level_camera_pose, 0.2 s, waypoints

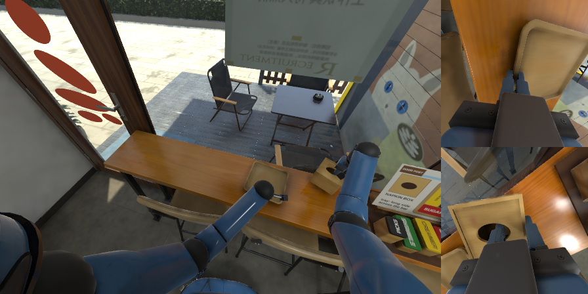R 575 699 453, 14 98 14, 73 0 -69, 41. L 198 777 392, 18 92 36, 39 -40 83, 9. Base. Camera 1741, 0 73 68, 100 0 0
R644675363514598514573500431041 L549694348518592536539460583009 B500500500

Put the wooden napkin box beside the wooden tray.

R639669359511598516582500443031 L552694346514591538532460586000
